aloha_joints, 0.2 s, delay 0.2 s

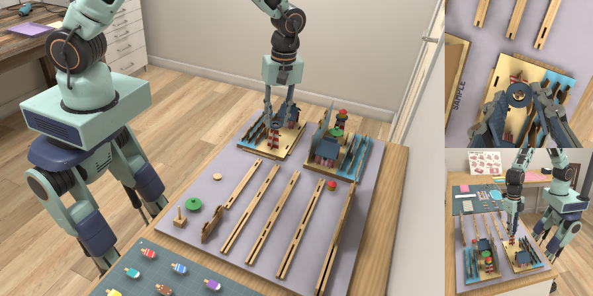R joints -15 36 22 100 -17 47 -81, 462 261 129, 0 0 -100, -82 -57 0, 34. Torso joints 375. Base. Camera 718 -564 662, -37 71 -60, 88 47 1
[-0.260, 0.626, 0.377, 1.748, -0.298, 0.825, -1.406, 0.25, 0.375, 0.000, 0.000, 0.000]

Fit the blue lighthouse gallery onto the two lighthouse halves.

[-0.265, 0.641, 0.370, 1.753, -0.306, 0.804, -1.400, 0.18, 0.375, 0.000, 0.000, 0.000]
